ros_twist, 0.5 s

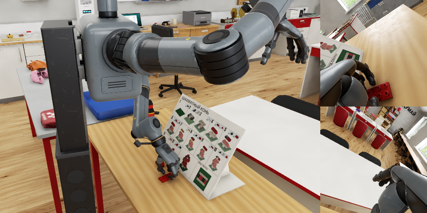R 553 -243 533, 1 0 -100, 100 0 1, 96, tips 17 -13 122, 29 106 123, 6 107 125, -18 107 121. L 245 -58 11, 0 0 -100, -57 82 0, 12, tips 17 -26 107, 26 -66 109, 6 -44 75, -13 -40 67. Base. Camera -75 -977 760, 27 87 -40, 96 -30 0

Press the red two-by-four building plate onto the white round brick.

right_twist: {linear: {x: 0.000, y: 0.000, z: 0.000}, angular: {x: 0.00, y: 0.00, z: 0.00}}
right_gripper: {position: 0.096}
right_thumb: {thumb_x: 0.000, thumb_y: 0.000, thumb_z: 0.000}
right_index: {index_x: 0.000, index_y: 0.000, index_z: 0.000}
right_middle: {middle_x: 0.000, middle_y: 0.000, middle_z: 0.000}
right_ring: {ring_x: 0.000, ring_y: 0.000, ring_z: 0.000}
left_twist: {linear: {x: 0.000, y: -0.001, z: -0.007}, angular: {x: 0.00, y: 0.00, z: 0.00}}
left_gripper: {position: 0.005}
left_thumb: {thumb_x: 0.000, thumb_y: -0.010, thumb_z: 0.000}
left_index: {index_x: 0.000, index_y: 0.009, index_z: 0.000}
left_middle: {middle_x: 0.000, middle_y: 0.000, middle_z: 0.000}
left_ring: {ring_x: 0.000, ring_y: 0.000, ring_z: 0.000}
cmd_vel: {linear: {x: 0.000, y: 0.000}, angular: {z: 0.000}}
